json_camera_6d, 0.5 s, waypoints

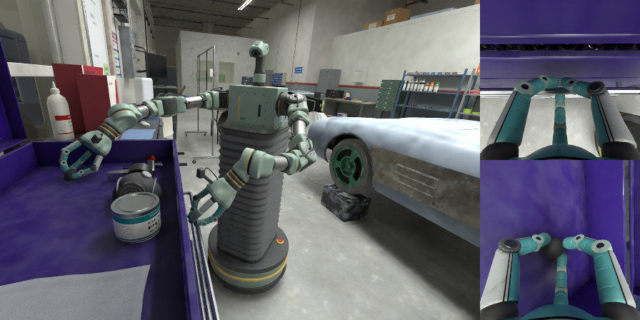R -527 34 701, -50 78 -38, -86 -50 11, 26, tips 0 -26 145, 12 7 141, -19 15 145. L -135 172 664, -72 69 3, -56 -61 56, 8, tips 0 10 145, 10 -5 144, -14 -8 146. Camera 427, 5 -94 -33
{"right": {"position": [-0.527, 0.034, 0.701], "rotation": [0.105, -0.386, -0.917, -0.860, -0.497, 0.111], "gripper": 0.026, "thumb": [0.000, -0.026, 0.145], "index": [0.012, 0.007, 0.141], "middle": [-0.019, 0.015, 0.145]}, "left": {"position": [-0.135, 0.172, 0.664], "rotation": [-0.402, -0.389, -0.829, -0.560, -0.612, 0.559], "gripper": 0.008, "thumb": [0.000, 0.010, 0.145], "index": [0.010, -0.005, 0.144], "middle": [-0.014, -0.008, 0.146]}}

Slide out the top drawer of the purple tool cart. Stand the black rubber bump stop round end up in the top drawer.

{"right": {"position": [-0.526, 0.025, 0.700], "rotation": [0.110, -0.386, -0.916, -0.860, -0.499, 0.107], "gripper": 0.011, "thumb": [0.000, -0.017, 0.143], "index": [0.010, 0.006, 0.141], "middle": [-0.012, 0.002, 0.141]}, "left": {"position": [-0.130, 0.170, 0.664], "rotation": [-0.392, -0.398, -0.829, -0.565, -0.608, 0.558], "gripper": 0.000, "thumb": [0.000, 0.005, 0.143], "index": [0.005, -0.003, 0.142], "middle": [-0.004, -0.003, 0.142]}}
